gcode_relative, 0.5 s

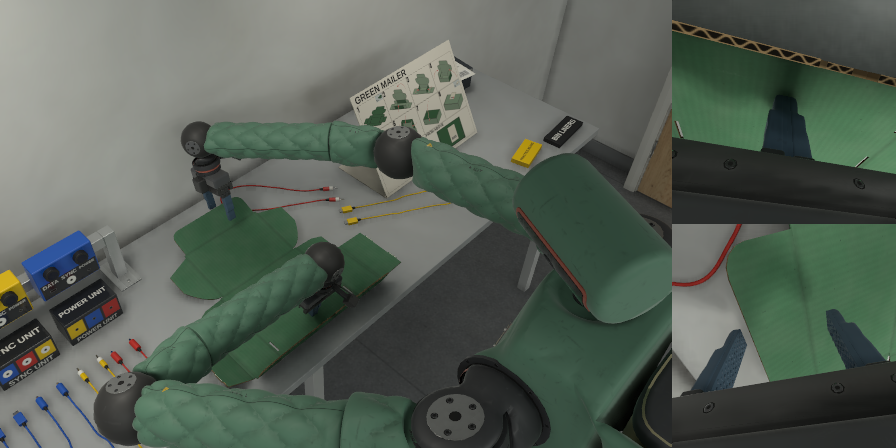R 1005 -16 72, -23 1 -97, -97 1 23, 80. L 629 15 16, 21 0 -98, 0 100 0, 0. Base. Camera -109 674 1296, 50 -50 -71, -71 -70 0

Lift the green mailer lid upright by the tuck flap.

T1 G91 G1 X-19.5 Y-0.6 Z3.4 A0.3 B1.8 C0.1 S79.7
T2 G91 G1 X0.1 Y-0.4 Z-0.1 A0.0 B0.0 C0.0 S0.4
M100 (base) 0.0 0.1 0.1
